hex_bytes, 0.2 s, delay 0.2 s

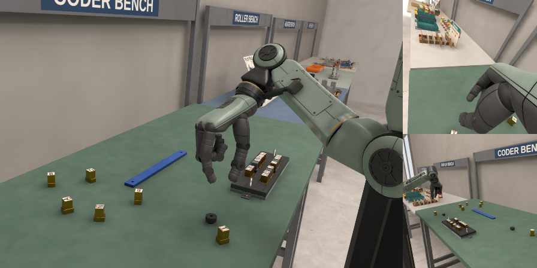R 70 301 685, 7 96 -28, -92 -5 -38, 15, tips 20 32 148, 21 80 150, 8 52 90, -13 48 79. Base. Camera 1323, 3 31 95, 100 -9 0

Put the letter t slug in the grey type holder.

7DF7E48678078167E5DFA800800800800800800800800800800800800800800800
